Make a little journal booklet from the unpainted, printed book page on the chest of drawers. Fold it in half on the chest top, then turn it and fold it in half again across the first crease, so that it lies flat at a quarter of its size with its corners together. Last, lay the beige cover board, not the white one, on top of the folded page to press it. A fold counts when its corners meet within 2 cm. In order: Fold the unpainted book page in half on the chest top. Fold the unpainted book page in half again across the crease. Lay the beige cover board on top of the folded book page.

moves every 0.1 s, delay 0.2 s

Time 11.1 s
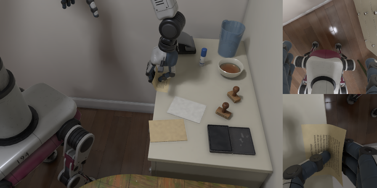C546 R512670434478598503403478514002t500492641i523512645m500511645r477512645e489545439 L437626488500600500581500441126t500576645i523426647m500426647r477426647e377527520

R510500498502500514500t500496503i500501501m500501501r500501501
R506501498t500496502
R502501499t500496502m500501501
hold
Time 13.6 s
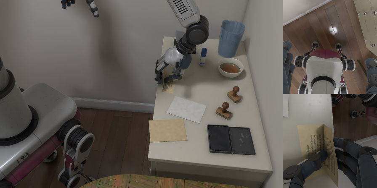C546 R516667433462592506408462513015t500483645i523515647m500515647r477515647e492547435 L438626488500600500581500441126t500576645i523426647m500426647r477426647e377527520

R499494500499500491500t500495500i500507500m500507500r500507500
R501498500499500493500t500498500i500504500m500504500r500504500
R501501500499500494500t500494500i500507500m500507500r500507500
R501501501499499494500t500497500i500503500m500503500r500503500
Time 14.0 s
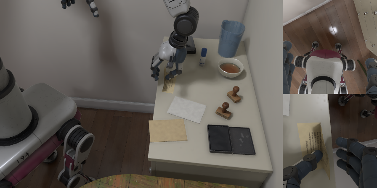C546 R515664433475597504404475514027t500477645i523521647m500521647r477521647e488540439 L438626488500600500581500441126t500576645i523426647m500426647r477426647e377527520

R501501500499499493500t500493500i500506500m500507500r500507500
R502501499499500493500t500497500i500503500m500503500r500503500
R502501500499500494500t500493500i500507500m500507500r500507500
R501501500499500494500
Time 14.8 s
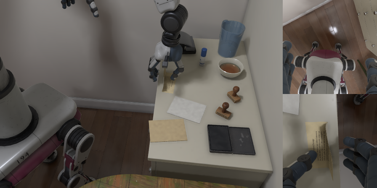C546 R517665433491600501401491514049t500466645i523533647m500533647r477533647e485537441 L438626488500600500581500441126t500576645i523426647m500426647r477426647e377527520

R500505500501503501500
R499509500501505503500
R498511500500506504500
R499509501500506504500t500503500i500497500m500497500r500497500
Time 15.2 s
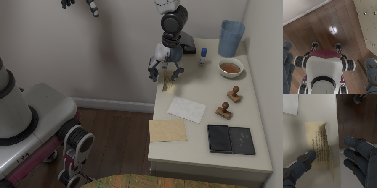C546 R516666433489599502402489518049t500466645i523533647m500533647r477533647e486539441 L438626488500600500581500441126t500576645i523426647m500426647r477426647e377527520

R505505500502504505500t500504499i500498500
R509503498502501508500t500508498i500496499m500496499r500496499
R512503497502500510500t500510498i500495499m500495499r500495499
R512502497502500510500t500505499
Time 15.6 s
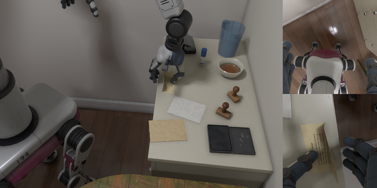C546 R518668433482598504404482523041t500472644i523531647m500530647r477530647e488543439 L437626488500600500581500441126t500576645i523426647m500426647r477426647e377527520

R509501497t500504500i500495499m500495499r500495499
R506501498501500503500t500501501i500497500m500496500
R504502499t500503501i500496500m500496500r500496500
R504502499t500503500i500496500m500496500r500496500
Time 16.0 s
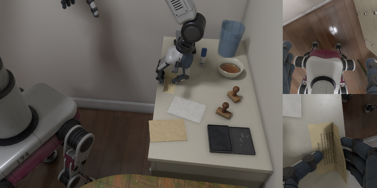C546 R522668432473596506407472522027t500480642i523525646m500525646r477525646e492548435 L438626488500600500581500441126t500576645i523426647m500426647r477426647e377527520

R504502499t500503500i500495500m500496500r500495500
R504502499500500501500t500503500i500496500m500496500r500496500
R504502499i500496499m500496499r500496499
R503502499t500502500i500496499m500496499r500496499
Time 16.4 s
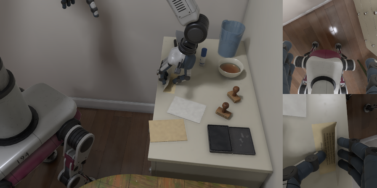C546 R523669431472596507407471522017t500485642i523520646m500520646r477520646e493550434 L438626488500600500581500441126t500576645i523426647m500426647r477426647e377527520

R501501500499500496500t500501501m500496500
R500501500498500492500t500501501i500497500m500497500r500497500
R498501501498500490500t500501501e493487508
R498502501498500489500t500501500i500497500m500498499r500497500
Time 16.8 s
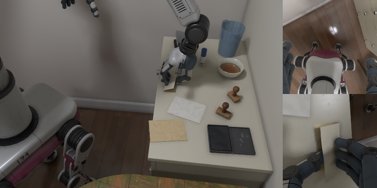C546 R524669431477597505405477523010t500488641i523517645m500516645r477516645e491549436 L438626488500600500581500441126t500576645i523426647m500426647r477426647e377527520

R498502501498499488500t500502500m500497500
R498501501497499487500i500497500r500497500
R498501501497500487500m500498500
R499501501497500486500t500502500i500498500m500498500r500498500
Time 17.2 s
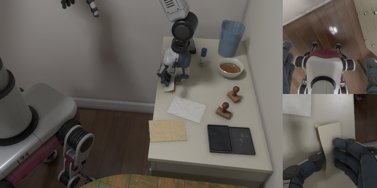C546 R524670431495600502403494523006t500490641i523514645m500514645r477514645e488543439 L438626488500600500581500441126t500576645i523426647m500426647r477426647e377527520

R499502501497500486500i500498500m500498500r500498500
R499503500497500487500t500502500i500498500
R499503500498500492500t500502500m500499500r500499500
hold
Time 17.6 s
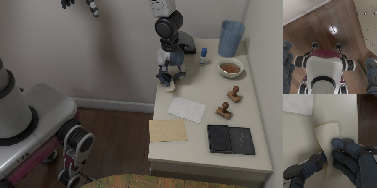C546 R523669431514599497404515523001t500492641i523511644m500510644r477511644e489538438 L437626488500600500581500441126t500576645i523426647m500426647r477426647e377527520

R502502499t500498501i500502501m500502501r500502501
R504502499500500501500t500492502i500506502m500506502r500506502
R505502499t500487503i500509502m500509502r500509502
R504502499500500501500m500508502r500508502
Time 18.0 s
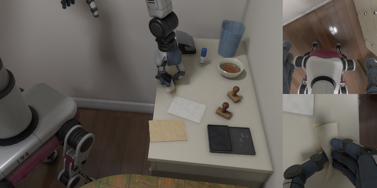C546 R524669431516599496404517523003t500490642i523511644m500511644r477511644e489537437 L438626488500600500581500441126t500576645i523426647m500426647r477426647e377527520

R504503499t500489502i500511502m500512502r500512502
R504503499500500502500t500494501i500510502m500511502
R504503499t500493501i500514502m500515502r500515502
R504504499t500496500i500512502
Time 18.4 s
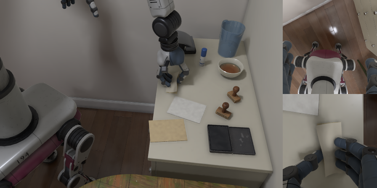C546 R526669431515599496404515523023t500478645i523519646m500519646r477519645e487538440 L437626488500600500581500441126t500576645i523426647m500426647r477426647e377527520

R504504499501500501500t500493500i500515501m500516501r500516501
R503505499501500502500t500495500m500513501r500513501
R503505500t500493500i500515501m500516501r500515501
R502505500i500513501
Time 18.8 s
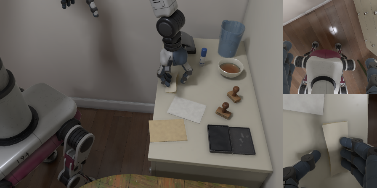C546 R528668430513599497404513523040t500472645i523530646m500530646r477531646e487539440 L437626488500600500581500441126t500576645i523426647m500426647r477426647e377527520

hold
Ri500507501r500506501
Ri500504501m500505501r500504501
Ri500503501m500503501r500502501
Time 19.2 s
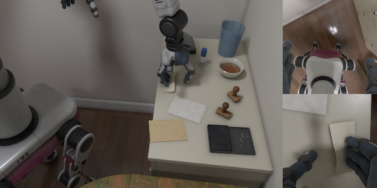C546 R528668430512599497403512523052t500467645i523537646m500537646r477537646e487540440 L437626488500600500581500441126t500576645i523426647m500426647r477426647e377527520

Ri500501501m500502501r500501501
R499501501i500500501m500501501r500500501
R498496501i500500501m500501501r500499501
R494493502i500498501m500499501r500498501
R490492500500500500500i500495500m500495500r500496500
R489495490500498500500i500495499m500495499r500496499
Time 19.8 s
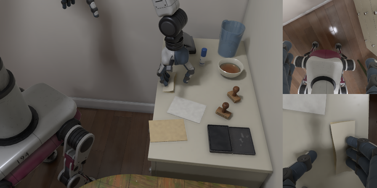C546 R527667430512599497403512523052t500467645i523537647m500537647r477536647e486537440 L438626488500600500581500441126t500576645i523426647m500426647r477426647e377527520

R491499480500497500500m500496499r500496499e529483465
R498504483
R504509493r500499500
R504511499m500499500
